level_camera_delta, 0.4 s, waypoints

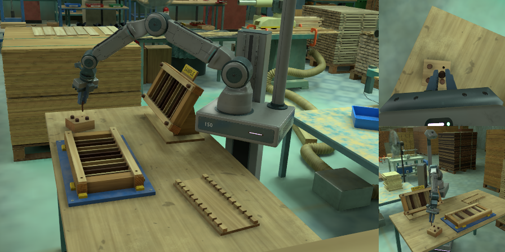R -475 629 1953, -26 94 22, 65 0 76, 16. Base. Camera 754, 1 35 94, 100 -4 0

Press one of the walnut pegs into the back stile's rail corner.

R567481375500500500484 B500500500
